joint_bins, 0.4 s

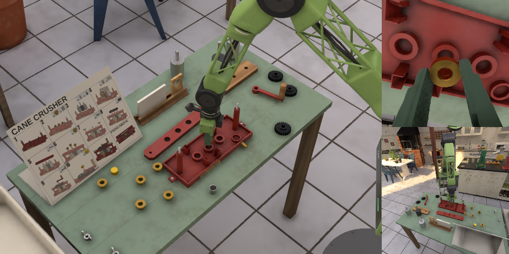R joints 4 45 118 0 17 -2, 755 -49 64, 0 0 -100, -2 -100 0, 33. Torso joints 716. Base. Camera 538 1164 1499, 15 -65 -74, -97 -23 1

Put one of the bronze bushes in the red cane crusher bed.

128 131 128 128 125 128 55 128 128 128 128
